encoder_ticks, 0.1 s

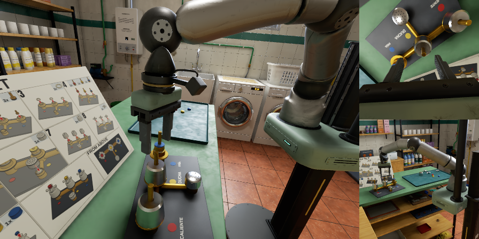R joints -52 56 -46 67 39 72 41, 607 316 1008, 0 0 -100, 54 84 0, 63. Torso joints 573. Base. Camera 578 654 1210, -5 -92 -39, -100 2 8
1455,2680,1529,2815,2487,2864,2511,63,573,0,0,2048

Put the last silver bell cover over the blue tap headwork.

1472,2634,1499,2851,2476,2887,2460,63,573,0,0,2048
